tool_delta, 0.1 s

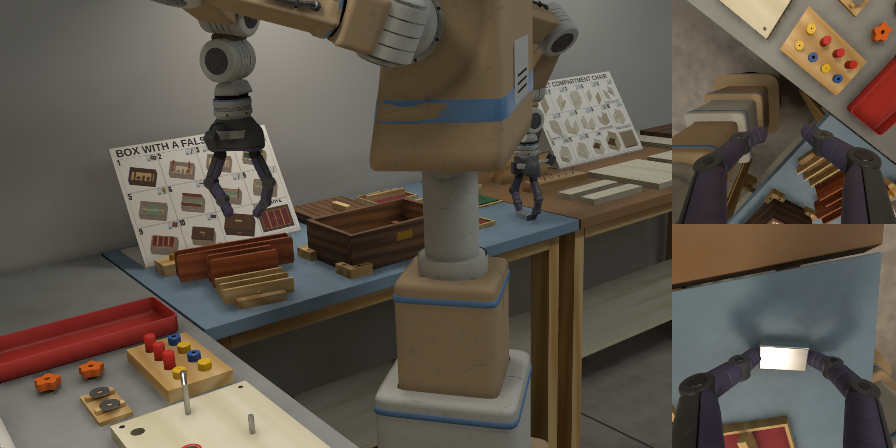R 451 542 1937, 0 100 0, 36 0 -93, 44, tips 0 -31 146, 0 30 146. L -171 306 1221, 0 100 0, -95 0 30, 34, tips 0 26 146, 0 -25 147. Base. Camera 1381, -2 27 96, 100 7 0

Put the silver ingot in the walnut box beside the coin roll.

R500500493500500500485t500520494i500470490 L500500500500500500499i500500500 B500500500
